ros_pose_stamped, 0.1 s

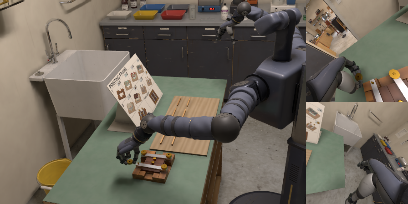R 537 -247 292, 0 0 -100, 100 0 0, 96, tips 15 -12 123, 21 106 124, 4 106 125, -13 107 122, -28 104 102. L 313 656 81, -1 1 -100, -76 -64 0, 18, tips 15 -30 124, 24 -63 125, 6 -63 125, -10 -43 56, -22 -42 51. Base. Camera -607 1228 966, 68 -54 -50, -65 -75 -8
right_pose: {position: {x: 0.5372, y: -0.2468, z: 0.2925}, orientation: {x: -0.707, y: -0.707, z: 0.000, w: 0.000}}
right_gripper: {position: 0.0960}
right_thumb: {thumb_x: 0.0149, thumb_y: -0.0120, thumb_z: 0.1231}
right_index: {index_x: 0.0211, index_y: 0.1056, index_z: 0.1242}
right_middle: {middle_x: 0.0039, middle_y: 0.1063, middle_z: 0.1253}
right_ring: {ring_x: -0.0125, ring_y: 0.1067, ring_z: 0.1216}
right_little: {little_x: -0.0281, little_y: 0.1044, little_z: 0.1022}
left_pose: {position: {x: 0.3134, y: 0.6560, z: 0.0811}, orientation: {x: -0.907, y: 0.421, z: 0.007, w: 0.003}}
left_gripper: {position: 0.0176}
left_thumb: {thumb_x: 0.0154, thumb_y: -0.0304, thumb_z: 0.1241}
left_index: {index_x: 0.0241, index_y: -0.0633, index_z: 0.1252}
left_middle: {middle_x: 0.0059, middle_y: -0.0628, middle_z: 0.1251}
left_ring: {ring_x: -0.0100, ring_y: -0.0426, ring_z: 0.0557}
left_little: {little_x: -0.0221, little_y: -0.0419, little_z: 0.0506}
base: {forward: 0.0000, left: 0.0000, turn_left: 0.000}

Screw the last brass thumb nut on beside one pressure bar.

right_pose: {position: {x: 0.5371, y: -0.2467, z: 0.2926}, orientation: {x: -0.707, y: -0.707, z: 0.000, w: 0.000}}
left_pose: {position: {x: 0.3114, y: 0.6260, z: 0.0799}, orientation: {x: -0.892, y: 0.453, z: 0.007, w: -0.002}}
left_gripper: {position: 0.0026}
left_thumb: {thumb_x: 0.0164, thumb_y: -0.0450, thumb_z: 0.1203}
left_index: {index_x: 0.0229, index_y: -0.0562, index_z: 0.1233}
left_middle: {middle_x: 0.0057, middle_y: -0.0567, middle_z: 0.1230}
left_ring: {ring_x: -0.0105, ring_y: -0.0420, ring_z: 0.0563}
left_little: {little_x: -0.0218, little_y: -0.0419, little_z: 0.0505}
base: {forward: 0.0000, left: 0.0001, turn_left: 0.000}
